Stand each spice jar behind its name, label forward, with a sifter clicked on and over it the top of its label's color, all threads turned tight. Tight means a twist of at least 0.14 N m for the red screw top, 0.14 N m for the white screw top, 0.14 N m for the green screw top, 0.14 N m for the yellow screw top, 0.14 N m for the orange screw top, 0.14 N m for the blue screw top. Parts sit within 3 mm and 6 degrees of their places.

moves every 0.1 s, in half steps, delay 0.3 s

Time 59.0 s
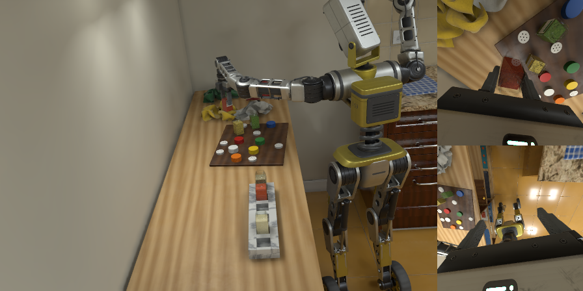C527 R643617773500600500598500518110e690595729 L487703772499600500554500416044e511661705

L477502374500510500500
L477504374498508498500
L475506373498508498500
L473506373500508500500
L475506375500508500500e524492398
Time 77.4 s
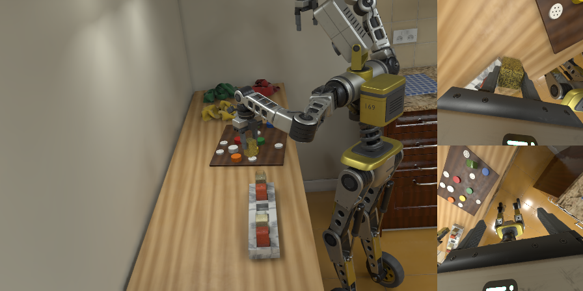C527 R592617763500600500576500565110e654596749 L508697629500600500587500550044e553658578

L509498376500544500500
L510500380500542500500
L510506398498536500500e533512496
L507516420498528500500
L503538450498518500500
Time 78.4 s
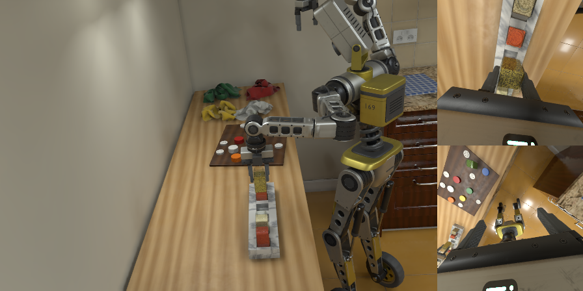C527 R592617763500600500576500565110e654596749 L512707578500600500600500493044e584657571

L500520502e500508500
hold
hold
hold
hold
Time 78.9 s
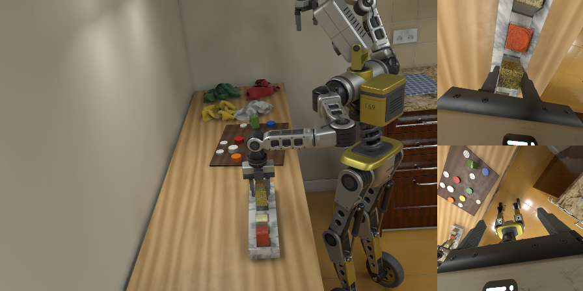C527 R592617763500600500576500565110e654596749 L512720578500600500600500493044e584662571

hold
L500504500
L500508500500502500500
L500510500
L500510500
L500510502
L500510502
L500510500
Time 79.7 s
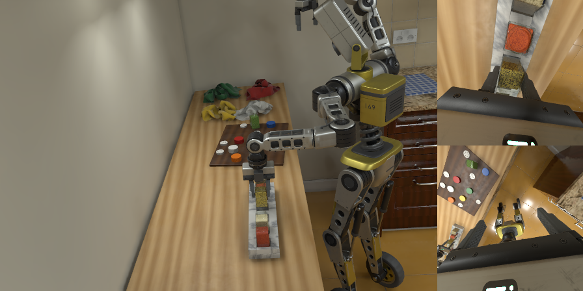C527 R592617763500600500576500565110e654596749 L512721578500600500600500492044e584663571

L500510500
L500512502
L500512502
L500510502
L500510502
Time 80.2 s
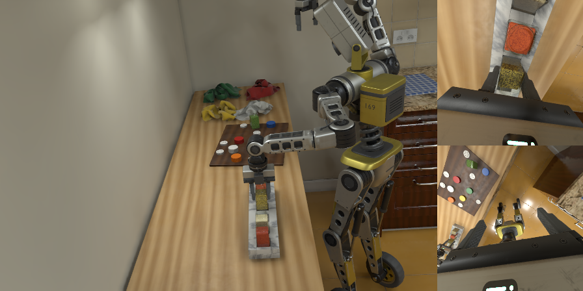C527 R592617763500600500576500565110e654596749 L512724578500600500600500492044e584663571

L500510502
L500510502
L500510502
L502510502
L502512502
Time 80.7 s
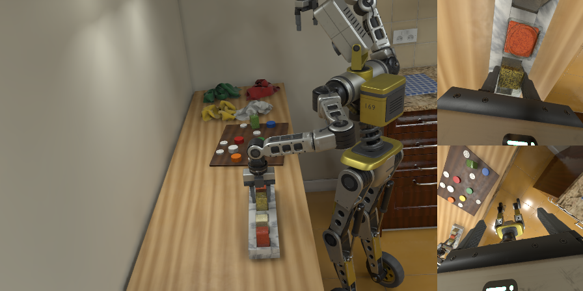C527 R592617763500600500576500565110e654596749 L512727578500600500600500492044e583664571

L500500502
hold
hold
hold
hold
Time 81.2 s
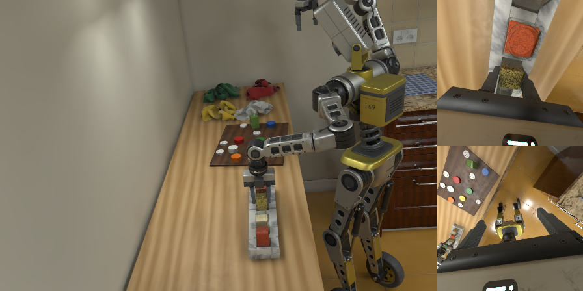C527 R592617763500600500576500565110e654596749 L512728578500600500600500492044e583664571

hold
L502500502500500500514
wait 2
L500500500
L500488500
L500464500
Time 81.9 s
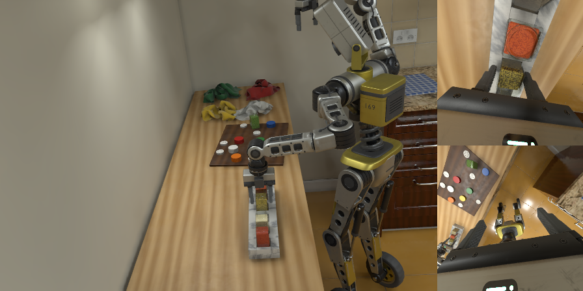C527 R592617763500600500576500565110e654596749 L512728579500600500600500492058e583664571

L500440500500500500504
L499422504e502480500
L498424514500496500500
L497446534500490500500
L494470562500484500500
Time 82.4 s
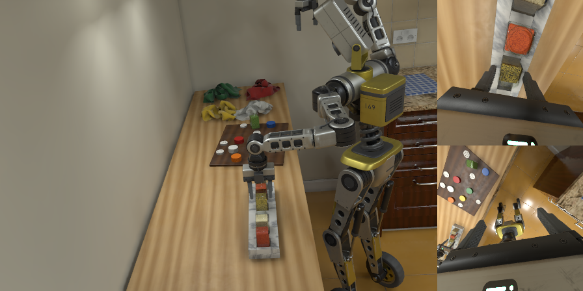C527 R592617763500600500576500565110e654596749 L512721579500600500600500492062e584661571

L492486592500476500500
L491496614500470500500e455498504
L491500626500466500500e438504508
L490500630502464500500
L492500630502464500500
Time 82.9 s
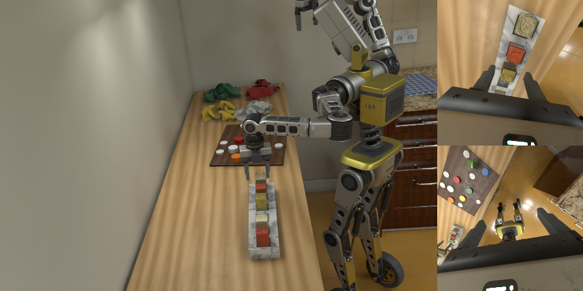C527 R592617763500600500576500565110e654596749 L511708592500600500600500504062e580657571

L494502630500464500500
L496502633500464500500e400504537
L496502633502462500500e394516550
L498502631502462500500
L500502631502462500500
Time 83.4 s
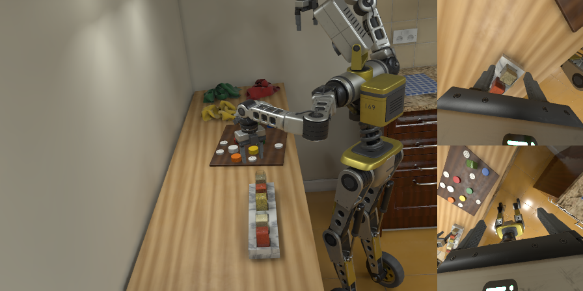C527 R592617763500600500576500565110e654596749 L509708627500600499594501535062e559656576

L500502631502462500500
L502502632500462500500
L504502632500464500500
L506502632502464500500
L508502632502462500500
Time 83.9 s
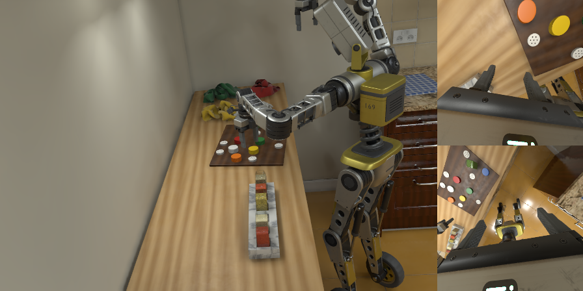C527 R592617763500600500576500565110e654596749 L508708663500600500576500565062e531660594

L508502632500462500500
L510502633500462502500e470508631
Re498502500 L512502631502462500500e483502627
L514502631502462500500e495498624
L514502631502462500500e507500626
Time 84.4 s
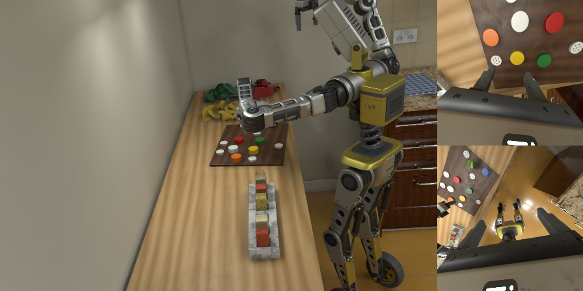C527 R592617763500600500576500565110e654596749 L510709699500600500549500587062e513665628

L516502631502462502500
L519502630500462502500
L519500628500464500500
L518502620502466500500
L514506603502470502500
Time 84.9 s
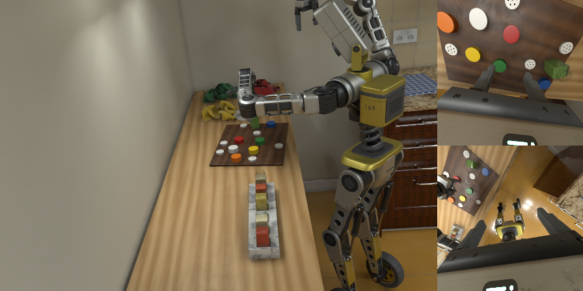C527 R592617763500600500576500565110e654597748 L514710734500600500515500599062e513665663

L511508580502476502500
L509512556502484502500
L504514531502490500500
L500508512502496500500
hold
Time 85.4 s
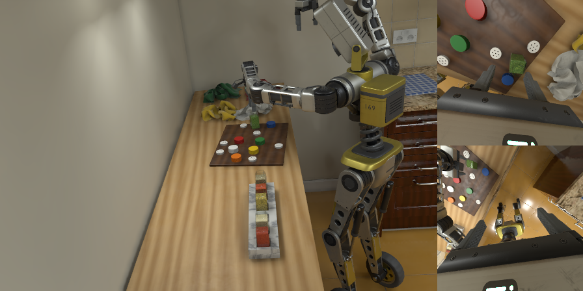C527 R592617763500600500576500565110e654596748 L519711764500600499486501599062e528663693

L498500500
hold
L500508500
L500526500500498500500
L500542500
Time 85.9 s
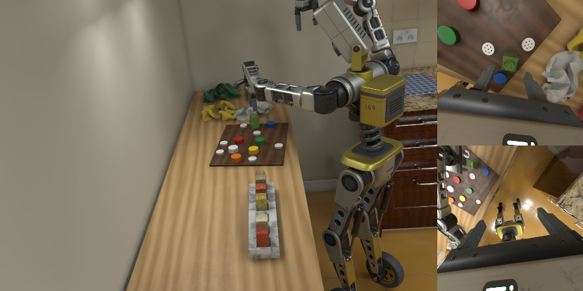C527 R592617763500600500576500565110e654596748 L520712768500600500481500598062e531663697

L498550500500498500500
L498552498
L500546500
L500538500
L500526500
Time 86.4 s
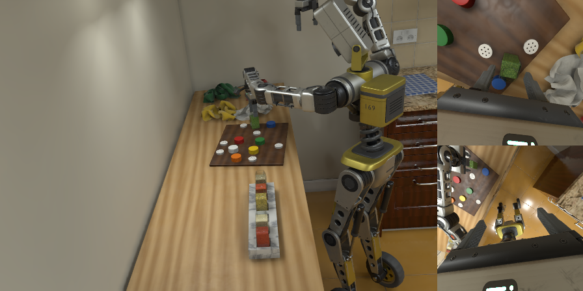C527 R592617763500600500576500565110e654596749 L520722768500600500480500598062e532667697

L500516500
L500508500
hold
hold
L500500500500500500460
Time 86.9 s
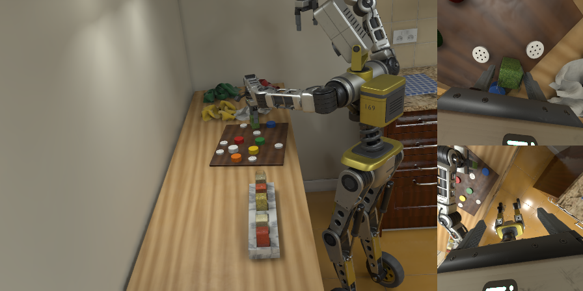C527 R592617763500600500576500565110e654596749 L520730768500600500480500598062e532672697

L500500500500500500460
L500500500500500500460
L500500500500500500490
L500500500500500500490
L500500500500500500490
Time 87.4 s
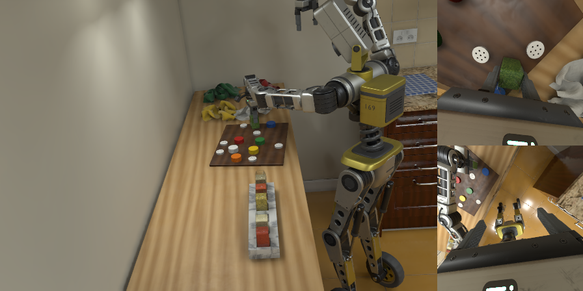C527 R592617763500600500576500565110e654596749 L520730768500600500480500598044e532672697

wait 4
L500476498
L499452494500502500500
L497444477500506500500
L496452455500512500500
L490462426500520500500
L485472401500526498500
L486478383500530498500
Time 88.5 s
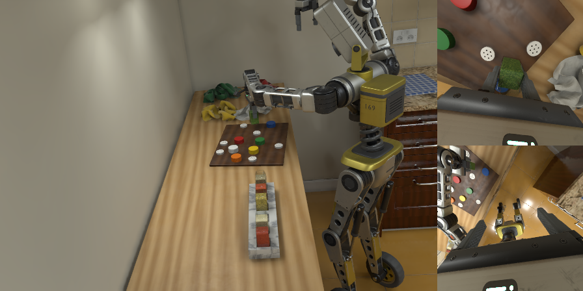C527 R592617763500600500576500565110e654596749 L519721764500600500483500599044e529669694

L487480375498532500500
L487480373498534500500
L487480373498534498500
L489480371498534498500
L489478371498534500500
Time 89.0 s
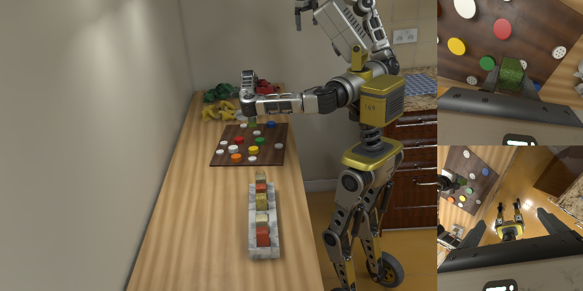C527 R592617763500600500576500565110e654597749 L516714735499600501509500600044e514667667

L489478373498532500500
L491478374498532498500
L491478374500534498500
L491480372500534500500
L491480372498534500500
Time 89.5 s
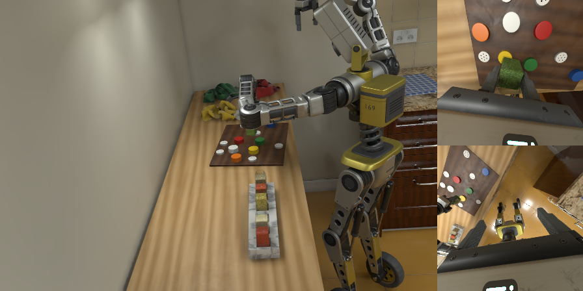C527 R592617763500600500576500565110e654597749 L513708701500600500539500592044e512665633

L493478372498534500500
L493478374498534500500
L495478374500532500500
L495478374500532500500
L497480372498532500500
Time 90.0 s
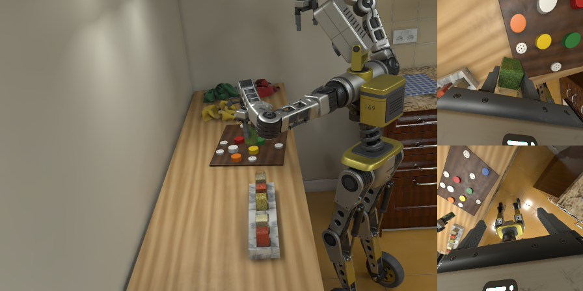C527 R592617763500600500576500565110e654597749 L511702666500600500566500575044e526661600

L497484372498534498500
L497488372500534498500e601472453
L499492373500534500500e600468463
L501494373498534502500
L501498373498532502500
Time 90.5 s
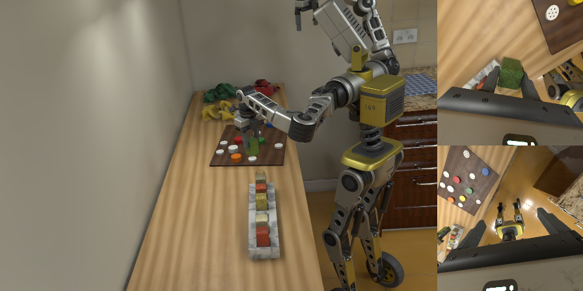C527 R592617763500600500576500565110e654597749 L509698632500600501586499552044e552658579

L499500373498532500500
L501500371500534500500e547512492
L503500373500534500500
L503500377498532500500
L503500385498530500500
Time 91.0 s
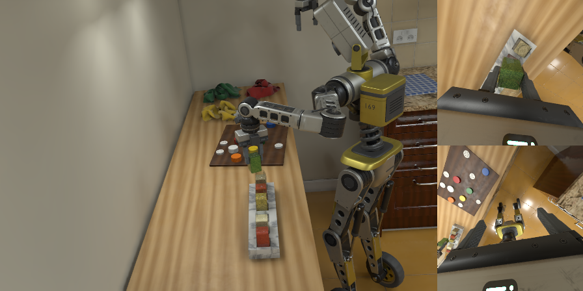C527 R592617763500600500576500565110e654596749 L510697597500600500597500524044e575654572

L503506404498526500500
L502516428498520500500
L500540456498514500500e502522498
L499564478
L497576492
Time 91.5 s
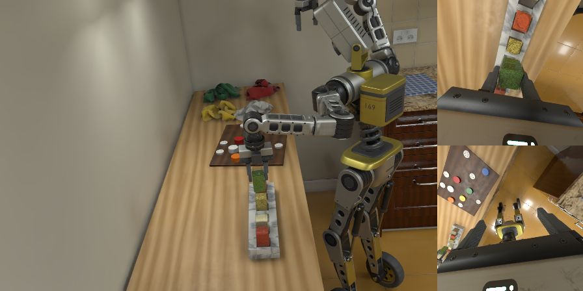C527 R592617763500600500576500565110e654596749 L511698567500600501600500497044e582655571

L498574498500502500500
L500560502
L500540502
L500520502
hold
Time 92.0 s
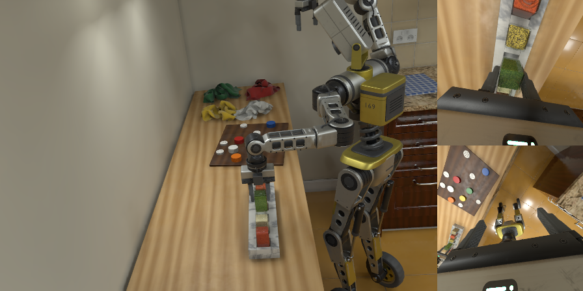C527 R592617763500600500576500565110e655595749 L511716562501600500600499492044e582661571

L500498500
hold
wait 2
L500502500
L500506500e502510500
L500508500
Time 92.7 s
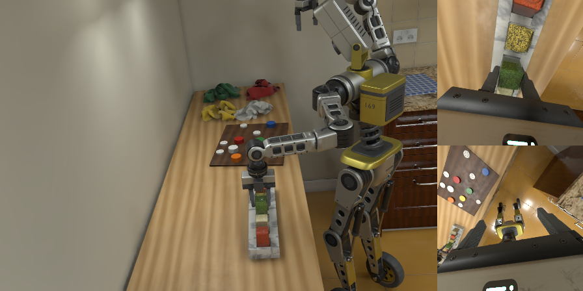C527 R592617763500600500576500565110e655595749 L511720562500600500600500492044e582663571

L500508500
L500510500
L500510500
L500510500
L500510500
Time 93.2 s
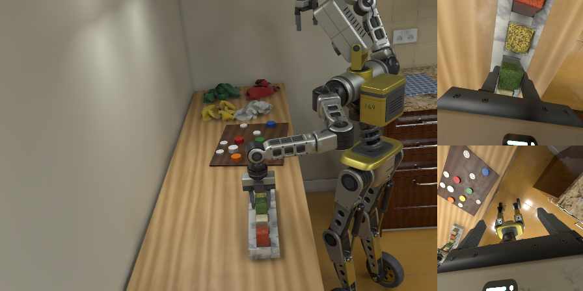C527 R592617763500600500576500565110e654596749 L511722562500600500600500492044e582665571

L500510502
L500512502
L500510502
L500510502
L500510502
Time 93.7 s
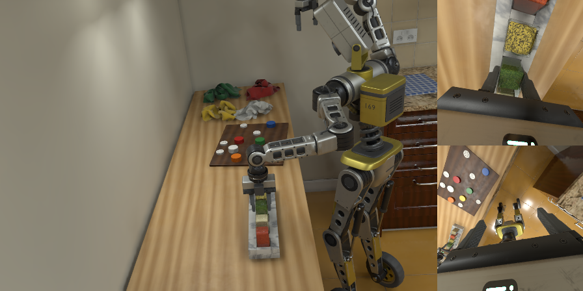C527 R592617763500600500576500565110e654596749 L511725562500600500600500492044e582665571

L500510502
L500510502
L500510502
L500512502
L500512502500498500500
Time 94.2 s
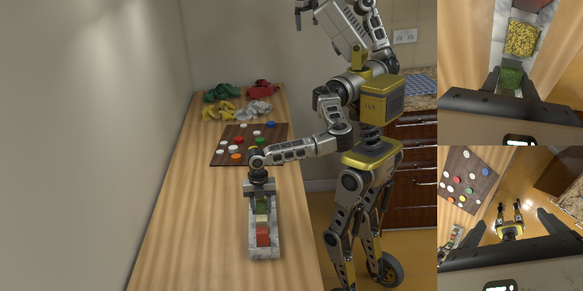C527 R592617763500600500576500565110e654596749 L511728562500600500600500492044e582666571

L500500502500500500500
hold
hold
hold
hold
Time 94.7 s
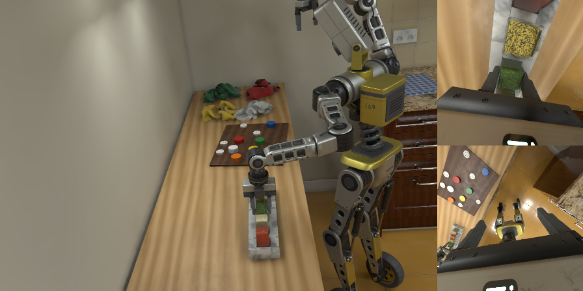C527 R592617763500600500576500565110e654596749 L511728562500600500600500492044e582666571

hold
L500502502502498500514
hold
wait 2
L502486500
L502462500
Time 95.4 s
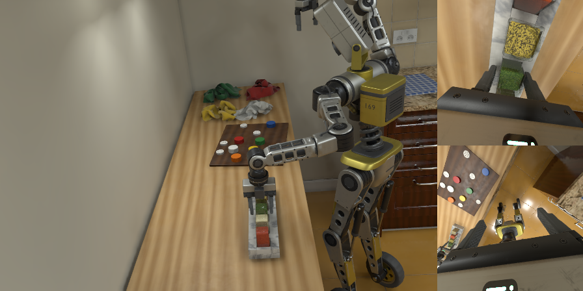C527 R592617763500600500576500565110e654596749 L511728562500600500600500493058e582666571

L500440500
L500424502e500474498
L500428514e502478500
L500446530e502484500
L499468554
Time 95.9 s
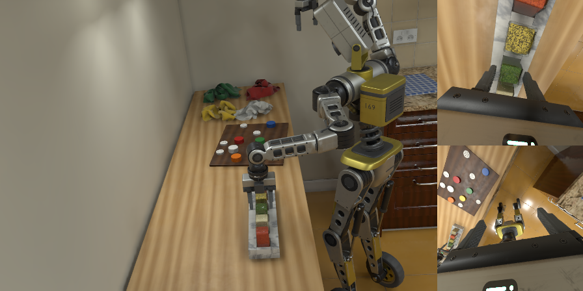C527 R592617763500600500576500565110e654596749 L511721562500600500600500493058e583663571

L499486583
L500496605500502500500
L498498619e480502501
L497500625e469502502
L497500625e455504504
